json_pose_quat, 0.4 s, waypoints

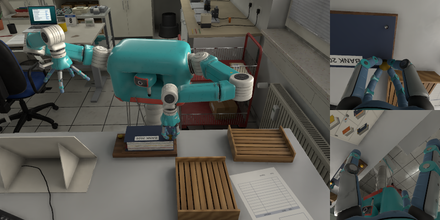R 357 -301 1063, -1 2 -100, -98 -19 1, 126, tips 0 -72 124, 96 0 109, 0 72 124, -96 0 109. L 396 171 852, 1 0 -100, -85 52 0, 21, tips 0 16 124, 18 0 124, 0 -18 124, -17 0 124. Base. Camera 1230 325 1583, -80 -17 -57, -19 98 -2
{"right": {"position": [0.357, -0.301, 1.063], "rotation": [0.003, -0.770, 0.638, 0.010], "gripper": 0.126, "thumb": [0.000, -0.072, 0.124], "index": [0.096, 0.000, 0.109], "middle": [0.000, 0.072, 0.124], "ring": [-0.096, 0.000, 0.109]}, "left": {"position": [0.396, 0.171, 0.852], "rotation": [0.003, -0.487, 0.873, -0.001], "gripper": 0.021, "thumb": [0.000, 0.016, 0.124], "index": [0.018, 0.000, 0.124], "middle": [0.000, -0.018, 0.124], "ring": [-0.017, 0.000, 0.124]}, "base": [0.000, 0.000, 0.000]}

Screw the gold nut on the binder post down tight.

{"right": {"position": [0.357, -0.302, 1.063], "index": [0.096, 0.000, 0.108], "ring": [-0.095, 0.000, 0.109]}, "left": {"position": [0.397, 0.170, 0.851], "rotation": [0.004, -0.198, 0.980, 0.001], "gripper": 0.000, "thumb": [0.000, 0.007, 0.119], "index": [0.005, 0.000, 0.117], "middle": [0.000, -0.004, 0.118], "ring": [-0.003, 0.000, 0.117]}}
